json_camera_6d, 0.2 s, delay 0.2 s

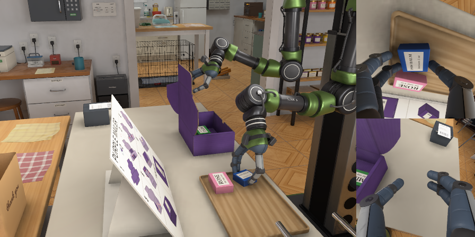R 63 -145 1451, -74 67 -1, -50 -54 68, 44, tips 0 -32 146, 12 30 147, -12 30 147. L 204 174 984, -22 94 27, 41 34 -85, 58, tips 0 32 145, 12 -51 146, -12 -34 146. Base. Camera 545, -1 -93 -36
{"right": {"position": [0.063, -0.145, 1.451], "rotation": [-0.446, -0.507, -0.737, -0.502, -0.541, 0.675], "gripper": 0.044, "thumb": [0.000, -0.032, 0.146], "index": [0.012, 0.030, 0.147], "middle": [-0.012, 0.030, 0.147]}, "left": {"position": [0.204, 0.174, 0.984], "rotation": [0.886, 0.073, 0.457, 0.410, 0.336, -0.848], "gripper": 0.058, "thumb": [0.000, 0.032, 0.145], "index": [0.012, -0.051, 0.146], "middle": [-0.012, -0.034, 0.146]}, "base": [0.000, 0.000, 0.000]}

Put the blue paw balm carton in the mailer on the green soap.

{"right": {"position": [0.063, -0.145, 1.451], "rotation": [-0.446, -0.506, -0.738, -0.502, -0.541, 0.675], "gripper": 0.045, "thumb": [0.000, -0.031, 0.146], "index": [0.012, 0.029, 0.147], "middle": [-0.012, 0.029, 0.147]}, "left": {"position": [0.205, 0.147, 0.971], "rotation": [0.888, 0.072, 0.454, 0.411, 0.320, -0.854], "gripper": 0.039, "thumb": [0.000, 0.022, 0.143], "index": [0.012, -0.034, 0.146], "middle": [-0.012, -0.025, 0.145]}, "base": [0.000, 0.000, 0.000]}
